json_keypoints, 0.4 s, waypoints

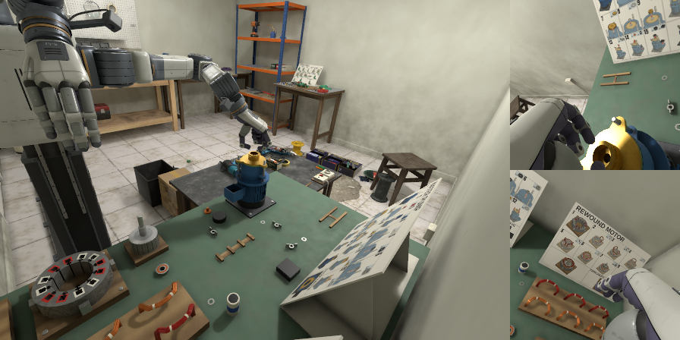R 440 115 387, 0 0 -100, 100 0 0, 96, tips 15 -12 123, 21 106 124, 4 106 125, -13 107 122, -28 104 102. L 340 557 216, -3 1 -100, -63 -78 1, 12, tips 17 -27 106, 18 -64 107, 6 -43 73, -10 -40 65, -21 -39 59. Base. Camera 920 115 537, -69 54 -48, 59 81 6
{"right": {"points": [439.5, 114.8, 507.0, 381.9, 115.2, 386.8, 497.9, 115.5, 387.3], "thumb": [15.0, -12.0, 123.1], "index": [21.1, 105.7, 124.2], "middle": [4.0, 106.3, 125.3], "ring": [-12.5, 106.7, 121.6], "little": [-28.1, 104.4, 102.2]}, "left": {"points": [343.0, 556.0, 336.4, 330.0, 544.8, 216.6, 349.8, 569.5, 216.3], "thumb": [17.0, -27.2, 105.7], "index": [17.7, -64.3, 106.8], "middle": [6.0, -43.2, 72.9], "ring": [-9.9, -40.2, 65.0], "little": [-21.4, -39.0, 58.8]}, "base": [0.0, 0.0, 0.000]}

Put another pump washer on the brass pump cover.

{"right": {"points": [439.3, 114.6, 507.1, 381.7, 115.1, 386.9, 497.7, 115.3, 387.3], "ring": [-12.6, 106.7, 121.6]}, "left": {"points": [359.5, 558.6, 342.7, 345.5, 546.3, 222.9, 367.2, 573.3, 222.6], "thumb": [17.1, -25.9, 106.7], "index": [17.2, -68.0, 107.7], "middle": [6.0, -43.3, 74.9], "ring": [-9.8, -40.3, 66.7], "little": [-21.3, -39.0, 59.1]}, "base": [-0.1, 0.0, 0.000]}
